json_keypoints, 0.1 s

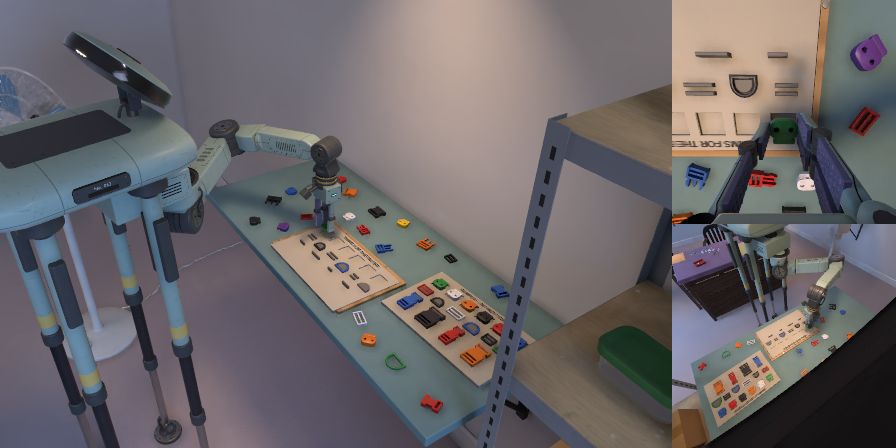R 630 -140 49, 0 1 -100, 18 98 1, 35. Base. Camera -369 -1257 1042, 57 61 -55, 73 -68 0
{"arm": {"points": [630.4, -141.2, 169.4, 625.2, -167.3, 49.3, 634.9, -113.6, 49.6]}, "base": [0.0, 0.0, 0.000]}

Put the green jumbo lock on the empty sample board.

{"arm": {"points": [630.0, -140.9, 166.5, 628.4, -150.1, 46.4, 631.9, -130.4, 46.5]}, "base": [-0.1, -0.1, 0.000]}
